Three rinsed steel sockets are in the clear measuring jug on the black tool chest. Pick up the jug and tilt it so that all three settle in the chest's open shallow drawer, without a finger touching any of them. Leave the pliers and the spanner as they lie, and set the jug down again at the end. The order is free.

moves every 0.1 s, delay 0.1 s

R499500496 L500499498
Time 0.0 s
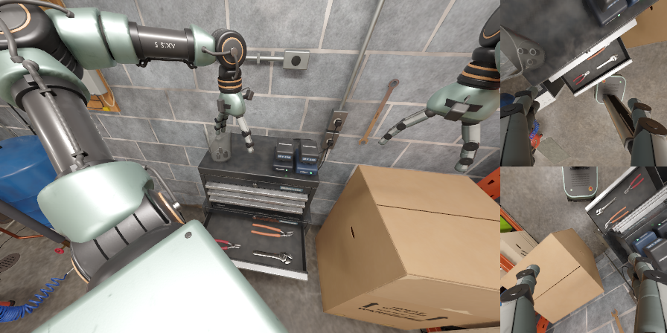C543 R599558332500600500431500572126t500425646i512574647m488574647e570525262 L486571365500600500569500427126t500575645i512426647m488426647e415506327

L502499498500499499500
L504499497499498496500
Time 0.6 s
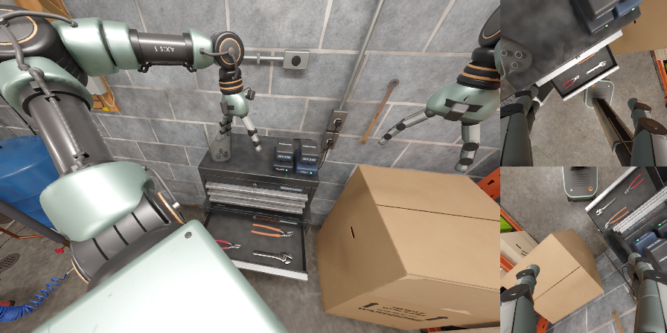C542 R599558332500600499431500573126t500425646i512574647m488574647e571525262 L492572364514599494572486432126t500575645i512426647m488426647e414510329

L539509497488491475500
L542510498488491473500
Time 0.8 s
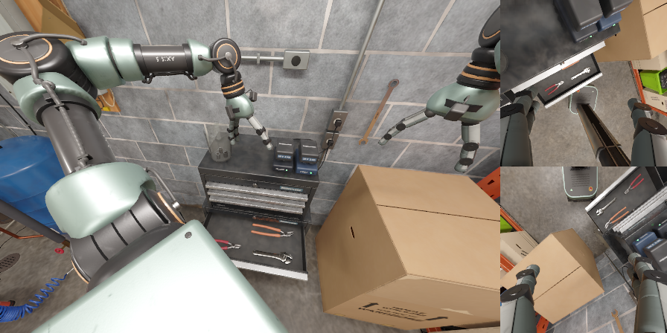C542 R599558332500600499431500573126t500425646i512574647m488574647e571526262 L501573363532594488573468439126t500575645i512426647m488426647e412517332

L543510498488491473500
L542509498488491473500
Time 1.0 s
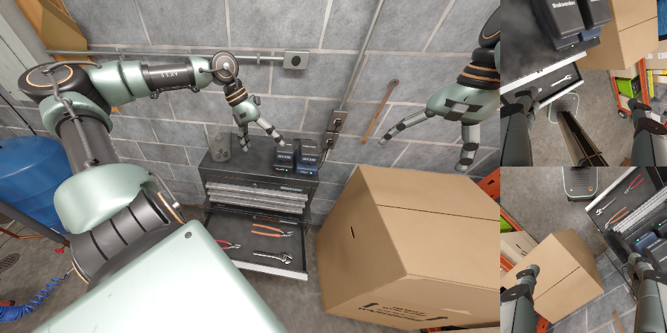C543 R599558332500600499431500573126t500425646i512574647m488574647e570525262 L510576363551584482568448448126t500575645i512426647m488426647e410527336

L541509498487491474500
L539508497487490475500e503548506
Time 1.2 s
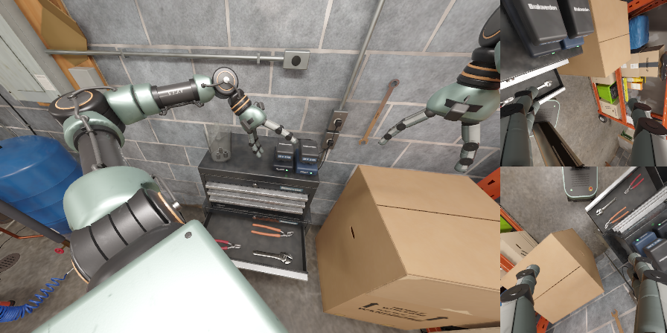C543 R599558332500600499431500573126t500425646i512574647m488574647e571525262 L520577363567571478559431458126t500575645i512426647m488426647e409540339

L537508498488489475500e503545502
L534507499488488475500
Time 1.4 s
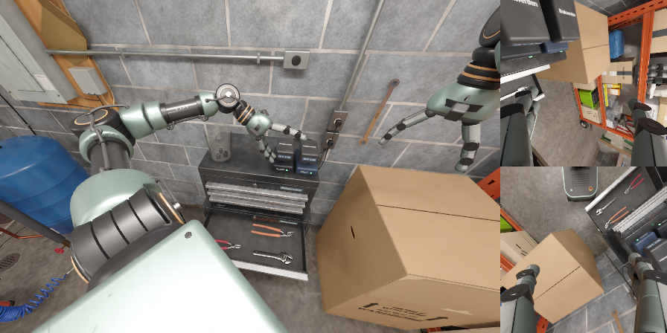C543 R599558331500600499431500573126t500425646i512574647m488574647e571525262 L529579363581555477548417470126t500575645i512426647m488426647e410551341

L531505499487487476500
L527504499487485476500
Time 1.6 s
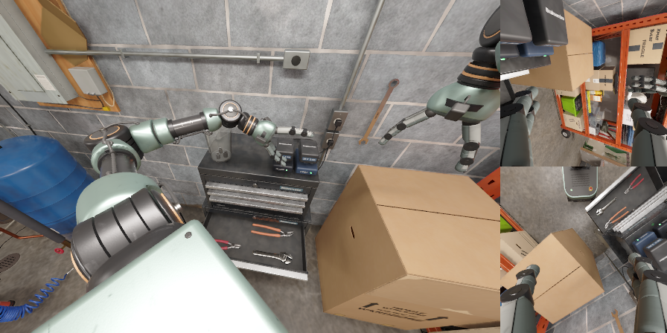C543 R599557332500600500431500573126t500425646i512574647m488574647e570525262 L536580363591537481534407483126t500575645i512426647m488426647e411562341

L521503500487484478500
R499499496 L515501500486484479500
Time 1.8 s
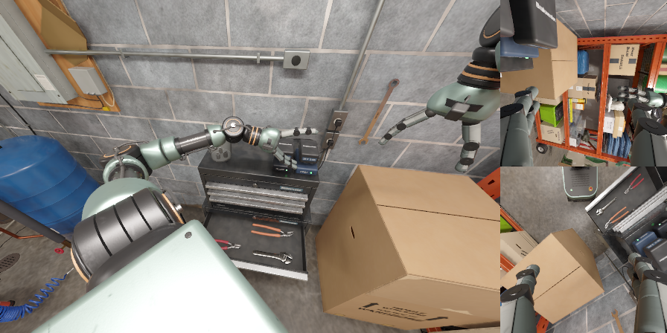C543 R599558331500600499431500573126t500425646i512574647m488574647e570525261 L542581363598519489518402495126t500575645i512426647m488426647e413575338

L510499501486483479500
L503497502486482480500
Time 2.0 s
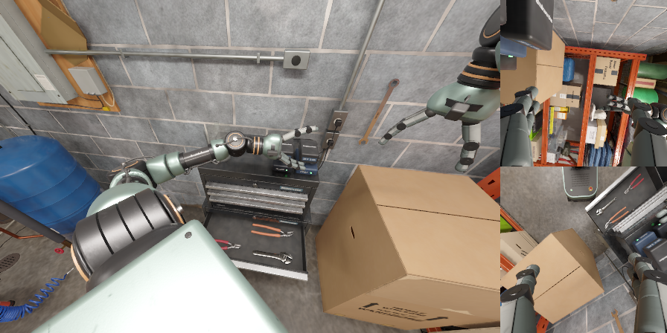C543 R599557332500600500431500573126t500425646i512574647m488574647e570525261 L545581364600503499503400508126t500575645i512426647m488426647e414585334

L497496503486481481500
L491497505485480482500
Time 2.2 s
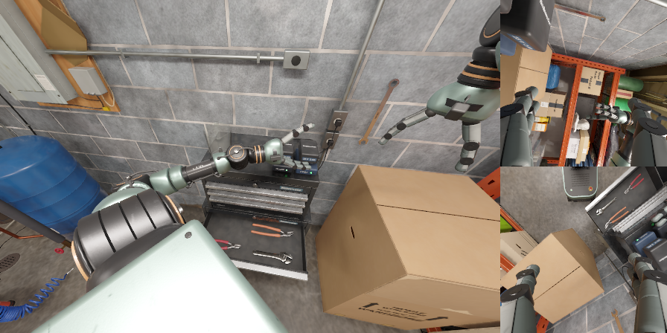C543 R599557332500600500431500573126t500425646i512574647m488574647e570525262 L546580366598489514486403518126t500575645i512426647m488426647e415594329

L485497506486480484500
L480496506487481484500
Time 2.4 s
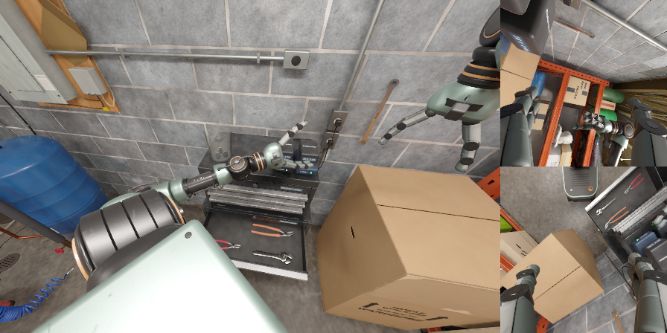C543 R599557332500600500431500573126t500425646i512574647m488574647e570525262 L544579368593479530471408526126t500575645i512426647m488426647e416601323

L477495505488483485500
L473496506487482484500
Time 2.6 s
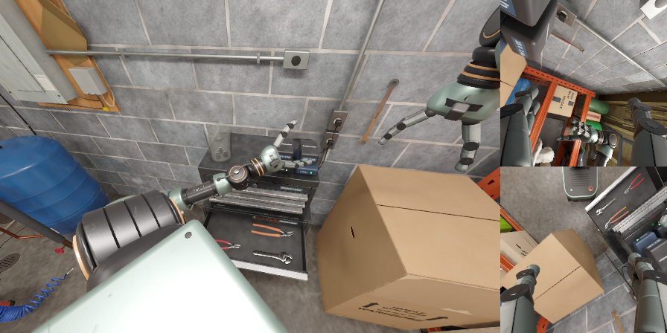C542 R599557332500600500431500573126t500425646i512574647m488574647e570525262 L539578370585472545457415529126t500575645i512426647m488426647e416606317

L468497508486480483500
L465498508485479483500
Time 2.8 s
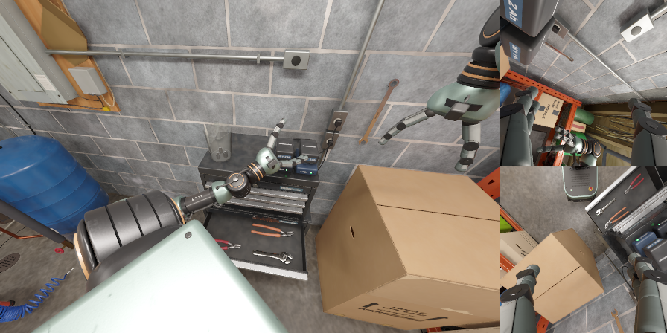C542 R599557332500600500431500573126t500425646i512574647m488574647e570525262 L533578372574468559443424531126t500575645i512426647m488426647e416610311

L462499507485479483500
L462501507487479483500
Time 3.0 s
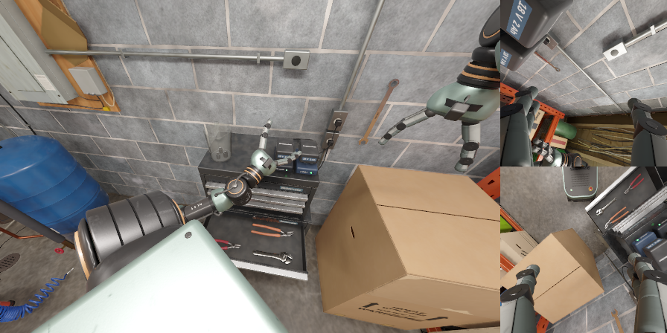C542 R599557332500600500431500573126t500425646i512574647m488574647e570525262 L524578374560467573429435529126t500575645i512426647m488426647e417614305

L461502507487479482500
L460505507487478481500
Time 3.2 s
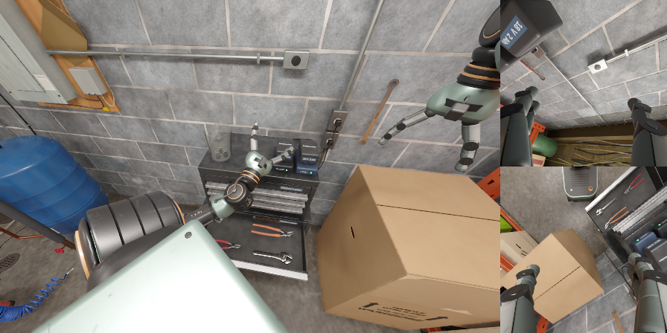C542 R599557332500600500431500573126t500425646i512574647m488574647e570525262 L516578377543469584418448523126t500575645i512426647m488426647e419617299

L462508507487478482500
L463511507487478482500
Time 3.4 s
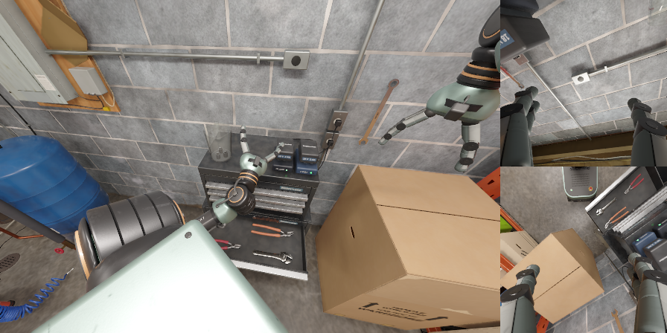C542 R599557332500600500431500573126t500425646i512574647m488574647e570525262 L507580379525473593409461513126t500575645i512426647m488426647e423622292

L465513506488478482500
L467517506488477483500
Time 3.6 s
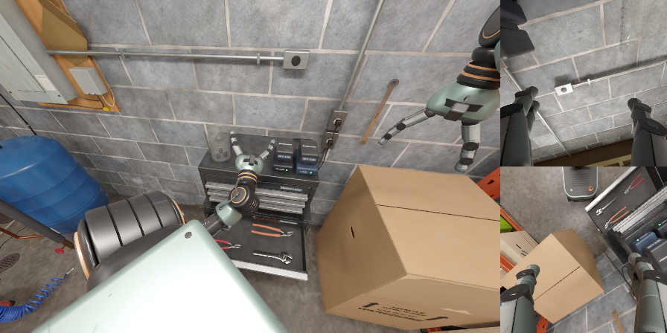C542 R599557332500600500431500573126t500425646i512574647m488574647e570525262 L498583381507480598403475502126t500575645i512426647m488426647e429625288

L470520506488476484500
L473521506488476486500
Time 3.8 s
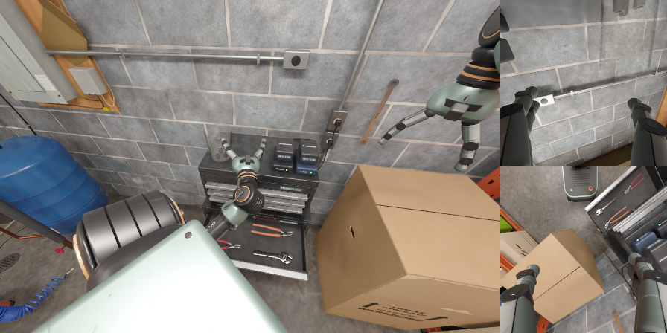C542 R599557332500600500431500573126t500425646i512574647m488574647e570525262 L491587382488490599402486486126t500575645i512426647m488426647e436628286

L476522506488477487500
L481519504490479489500
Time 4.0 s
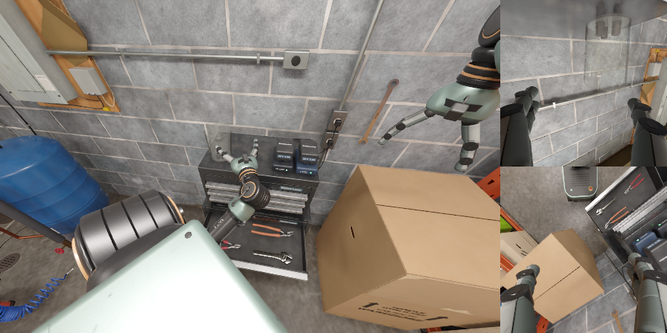C542 R599557332500600500431500573126t500425646i512574647m488574647e570525262 L485593384470501595405494470126t500575645i512426647m488426647e443630287

L486514503492483492500
L490508501494487495500
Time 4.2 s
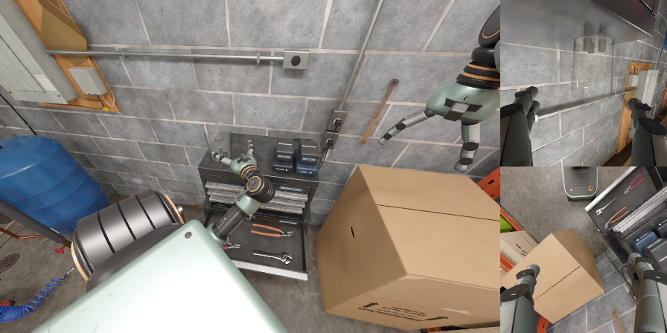C542 R599558332500600500431500573126t500425646i512574647m488574647e570525262 L481597385457510590410499456126t500575645i512426647m488426647e449630290

L494503499496492497500
L497500498
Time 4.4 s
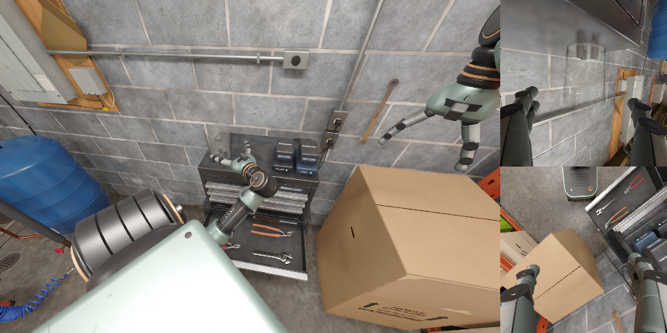C542 R599557332500600500431500573126t500425646i512574647m488574647e570525262 L479599385450515585414500449126t500575645i512426647m488426647e452630294

hold
hold
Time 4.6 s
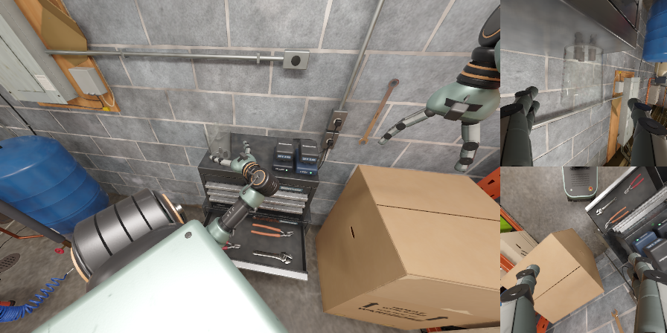C542 R599557332500600500431500573126t500425646i512574647m488574647e570525262 L478599385449516584415500448126t500575645i512426647m488426647e453630295

L500499499
L499499500
L495500506
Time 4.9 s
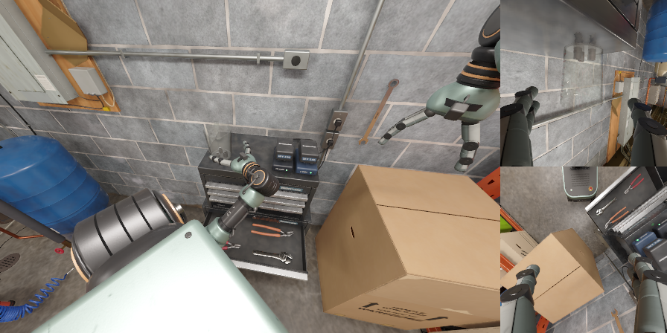C542 R599557332500600500431500573126t500425646i512574647m488574647e570525262 L478599385449516584415500448126t500575645i512426647m488426647e453630295

L490501513
L483503523501500500500
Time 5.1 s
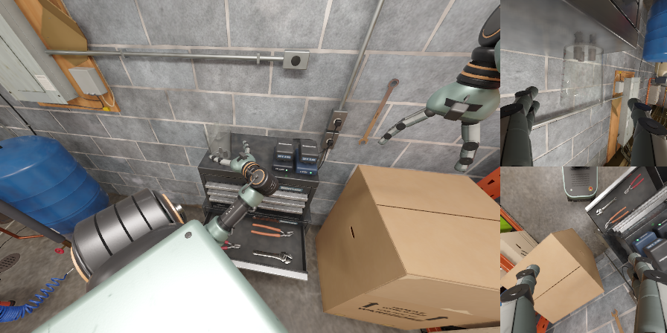C542 R599557332500600500431500573126t500425646i512574647m488574647e570525262 L477599387449516584415500448126t500575645i512426647m488426647e450629297

L478505531
L477506534
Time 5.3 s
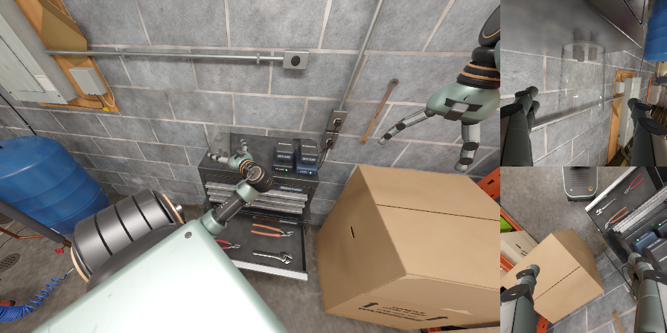C542 R599557332500600500431500573126t500425646i512574647m488574647e570525262 L474600391449515584415500448126t500575645i512426647m488426647e443626304

L479505532
L483503525
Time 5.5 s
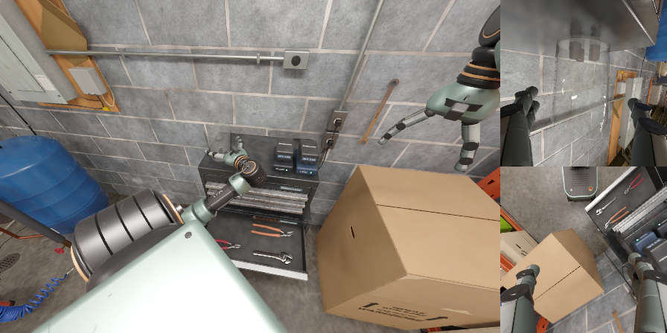C543 R599557332500600500431500573126t500425646i512574647m488574647e570525262 L470602399448515584415500448126t500575645i512426647m488426647e435620312

L488501518
L492501512
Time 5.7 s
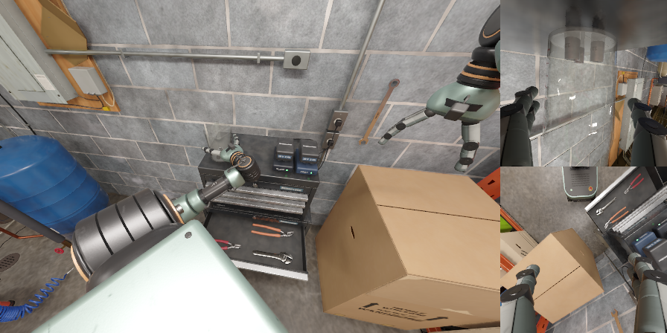C543 R599557332500600500431500572126t500425646i512574647m488574647e571525261 L466603405448515584415500448126t500575645i512426647m488426647e429614317

L495500507
L497499502
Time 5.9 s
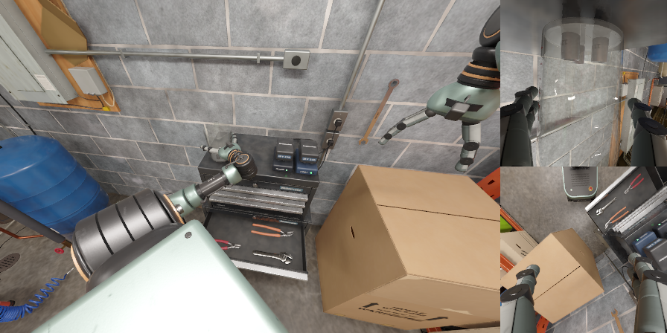C543 R599557332500600500431500573126t500425646i512574647m488574647e570525262 L464603409448515584415500448126t500575645i512426647m488426647e427611320

hold
hold
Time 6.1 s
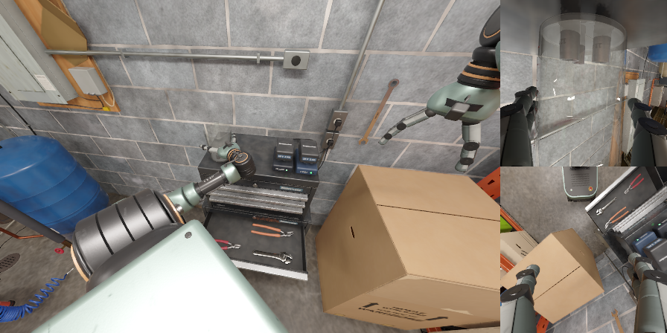C542 R599557332500600500431500573126t500425646i512574647m488574647e570525262 L463604410448515584415500448126t500575645i512426647m488426647e426610321

hold
hold
hold
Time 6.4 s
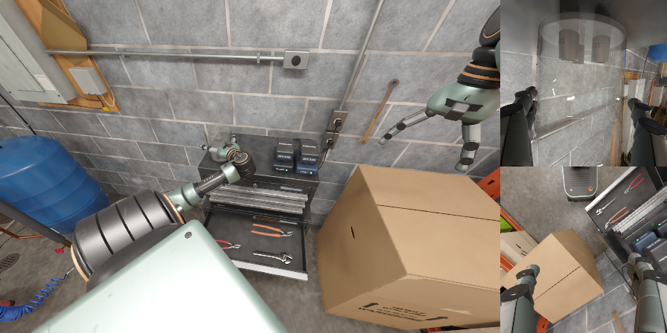C542 R599557332500600500431500573126t500425646i512574647m488574647e570525262 L463604410449515584415500448126t500575645i512426647m488426647e426610321

L500498498
L500498497
hold
L500498498
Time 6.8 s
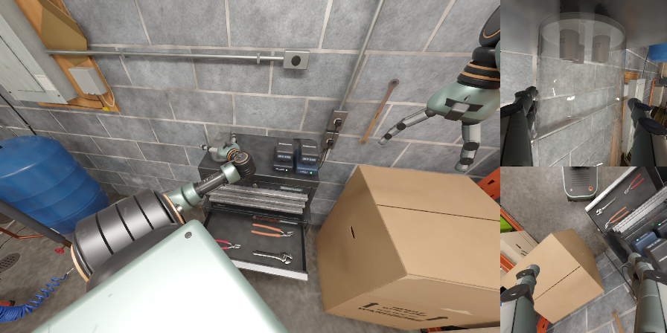C543 R599557332500600500431500573126t500425646i512574647m488574647e570525262 L463603409449515584415500448126t500575645i512426647m488426647e426610321

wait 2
Lt500495500i500505500m500505500
hold
Lt500495500i500505500m500505500
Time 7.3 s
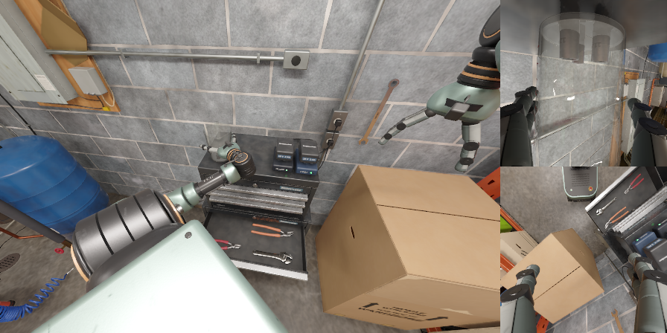C543 R599557332500600500431500573126t500425646i512574647m488574647e570525262 L463603409449515584415500448126t500574646i512427647m488427647e426610321

Lt500496500i500504500m500504500
Lt500496500i500505500m500502500
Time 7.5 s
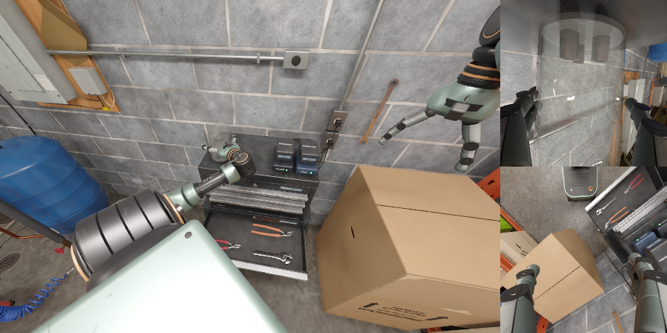C543 R599557332500600500431500573126t500425646i512574647m488574647e570525262 L463603409449515584415500448122t500570646i512431647m488431647e426610321

Li500504500m500499500
Lt500497500i500504500
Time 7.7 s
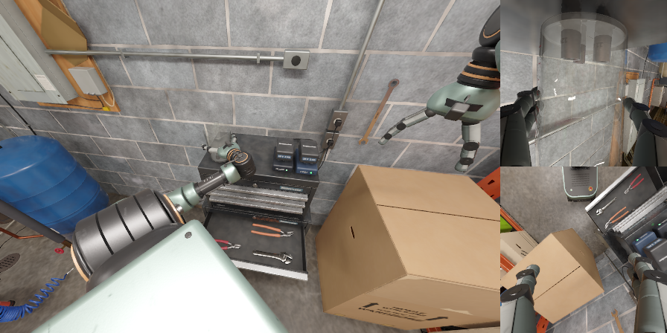C543 R599557332500600500431500573126t500425646i512574647m488574647e570525262 L463603409449515584415500448117t500567646i512434647m488433647e426610321

Li500504500
Lt500497500i500499500
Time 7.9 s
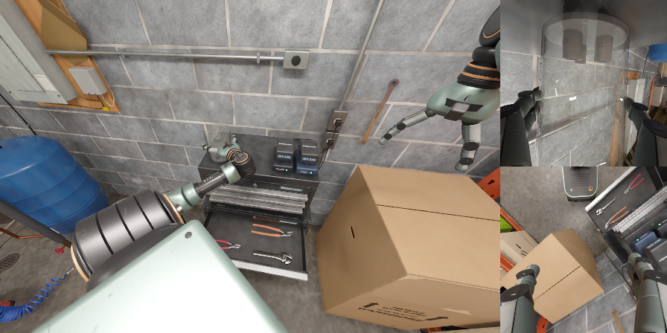C543 R599557332500600500431500573126t500425646i512574647m488574647e570525262 L463603409449515584415500448115t500566646i512436647m488431647e426610321

Lt500497500i500498500
Lt500499500
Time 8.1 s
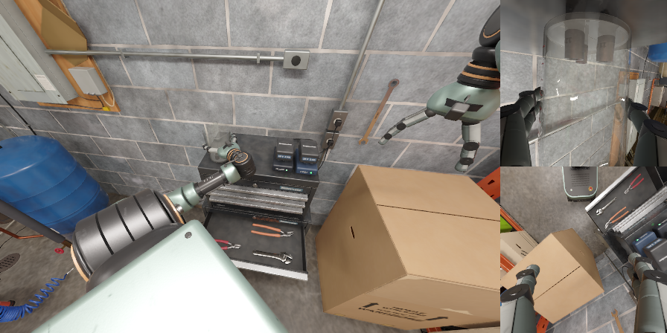C543 R599557332500600500431500573126t500425646i512574647m488574647e570525262 L463603409449515584415500448113t500564646i512437647m488431647e426610321

Lt500495501i500507501m500506502
Lt500487502i500514502m500513503
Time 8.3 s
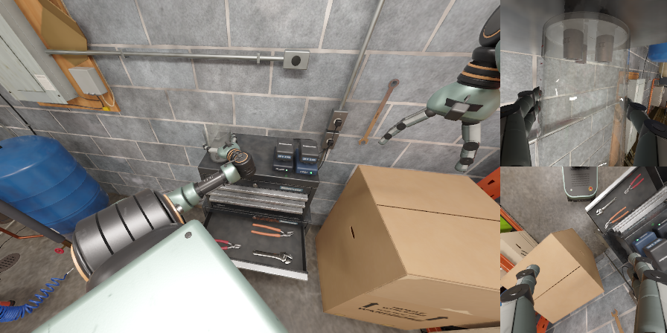C542 R599557332500600500431500573126t500425646i512574647m488574647e570525262 L463603409449515584415500448113t500563646i512435647m488431647e426610321

Lt500480502i500519502m500518503
L500496498m500513502
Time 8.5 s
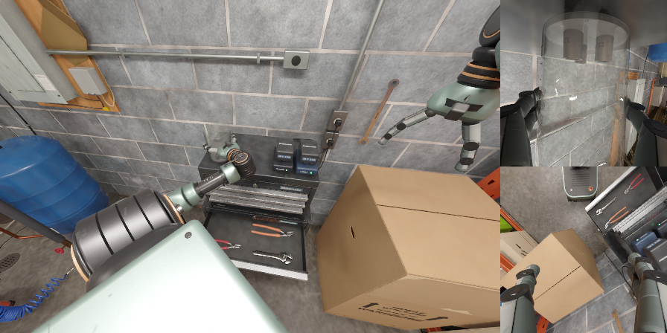C542 R599557332500600500431500573126t500425646i512574647m488574647e570525262 L463603409449515584415500448108t500561646i512437647m488435648e426610321

L500490498t500481502i500518502m500512502
L500483498
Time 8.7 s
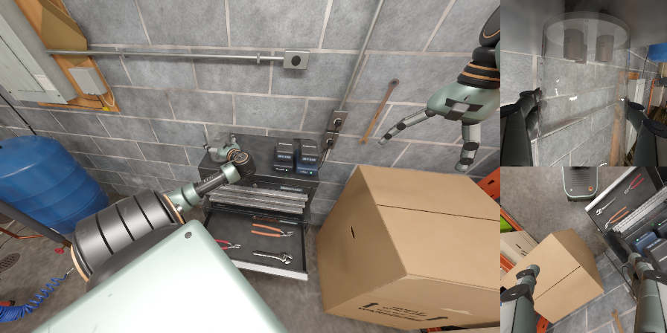C543 R599557332500600500431500573126t500425646i512574647m488574647e570525262 L463603409449516584415500448106t500561646i512438647m488437648e426610321

L500479498t500480501
L499481498
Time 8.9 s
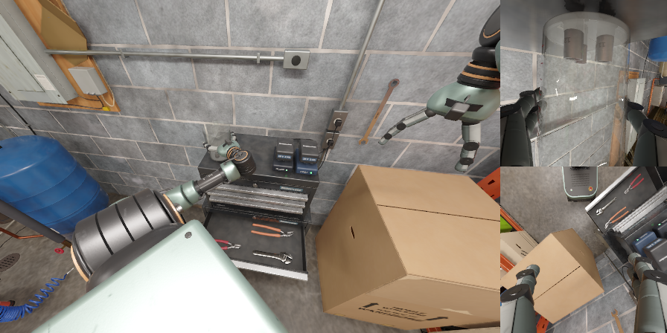C543 R599557332500600500431500573126t500425646i512574647m488574647e570525261 L463600409449516584415500448106t500561647i512438647m488437648e425609322

hold
L500495498
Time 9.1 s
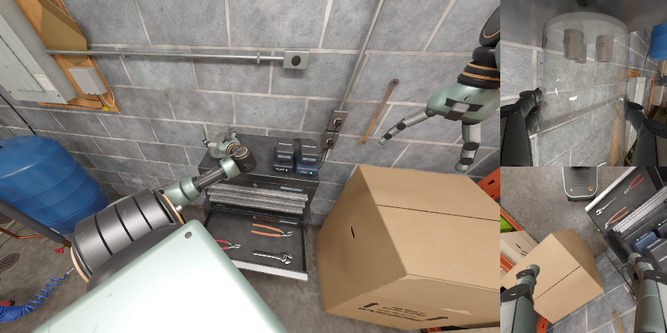C543 R599557332500600500431500573126t500425646i512574647m488574647e570525261 L463596409449516584415500448106t500560646i512438647m488437648e424606324

L500498498
hold
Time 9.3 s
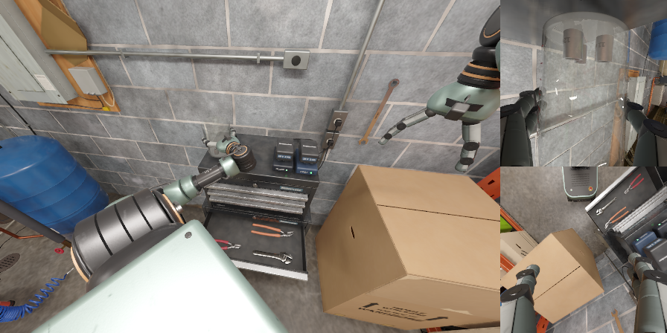C543 R599557332500600500431500573126t500425646i512574647m488574647e570525262 L463596409449515584415500448106t500560646i512438647m488437648e424606325

L500498495
L499498490501499501500
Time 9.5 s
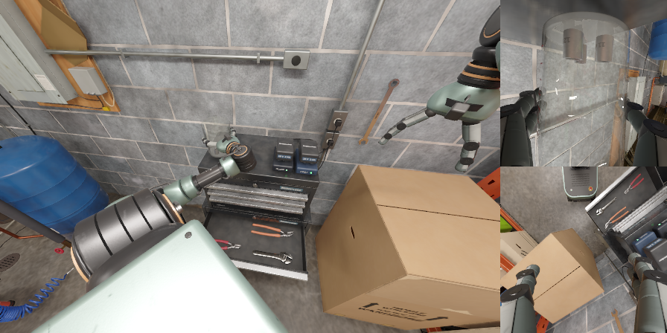C543 R599557332500600500431500573126t500425646i512574647m488574647e570525261 L463596409449515584415500448106t500560646i512438647m488437648e424606325

L499497480503497502500
L499496469504496503500
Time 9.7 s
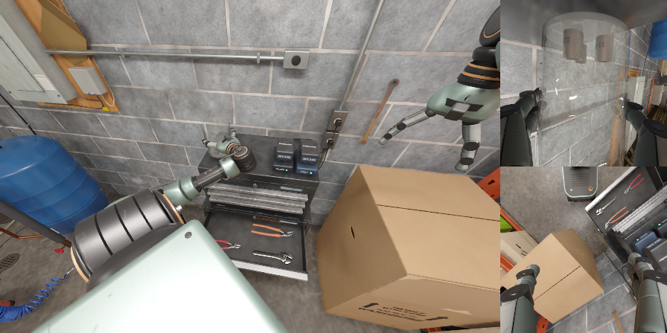C543 R599557332500600500431500573126t500425646i512574647m488574647e570525261 L463596408448515584415500448106t500560646i512438647m488437648e424607324

L499495458504496503500
L497495451504496503500
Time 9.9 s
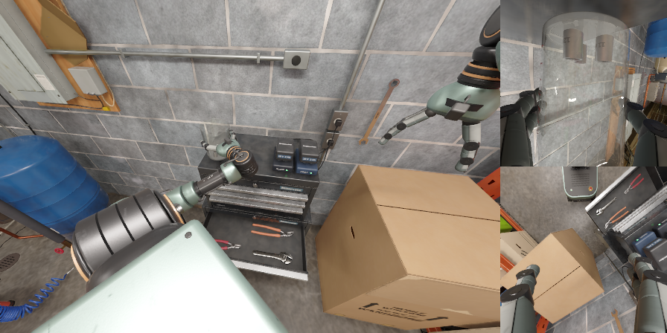C543 R599557331500600500431500573126t500425646i512574647m488574647e570525261 L463595402445511583416500445106t500560646i512438647m488437648e426611320

L494497447503495503500
L491501445502495503500
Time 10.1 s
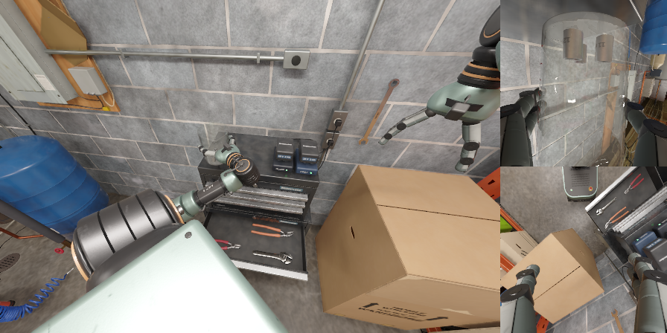C543 R599557331500600500431500573126t500425646i512574647m488574647e570525261 L462594392443508582418499443106t500560646i512438647m488437648e427615313

L490507448501495504500
L489514451499496506500
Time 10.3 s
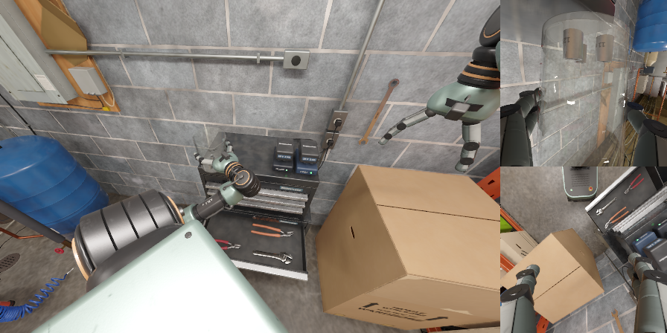C543 R599557331500600500431500573126t500425646i512574647m488574647e570525262 L460595380440506580420498440106t500560646i512438647m488437648e428621303

L490523453496498507500
L491531457494501509500
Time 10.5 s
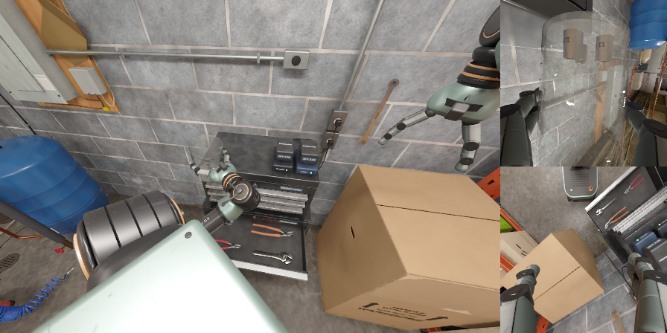C542 R599557332500600500431500573126t500425646i512574647m488574647e570525262 L458598370438504578422495438106t500560646i512438647m488437648e430625288

L492537463492504510500
L493541470490507511500
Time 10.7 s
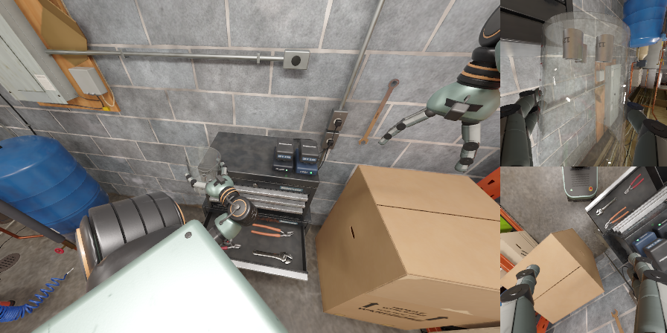C542 R599557332500600499431500573126t500425646i512574647m488574647e570525262 L456604361438504578422487439106t500560646i512438647m488437648e431626270

L495542476489510510500
L497544479487511509500
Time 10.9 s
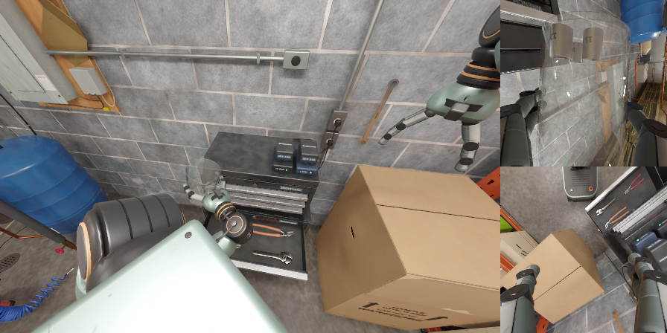C542 R599557332500600500431500573126t500425646i512574647m488574647e570525262 L454613355441505581421477444106t500560646i512438647m488437648e430623256

L498542482488511508500
L500541484488511509500
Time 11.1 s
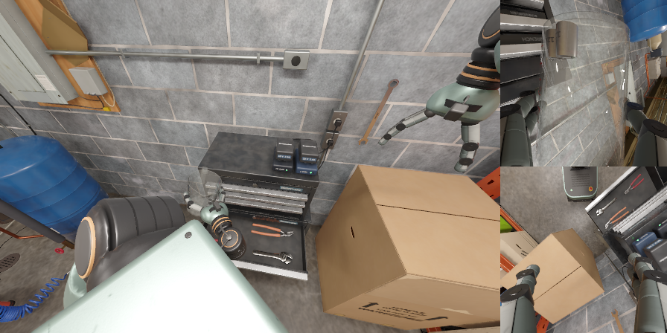C542 R599558332500600500431500573126t500425646i512574647m488574647e570525262 L454623351448509585418466453106t500560646i512438647m488437648e428617245

L502539486489511509500
L504539488489512510500
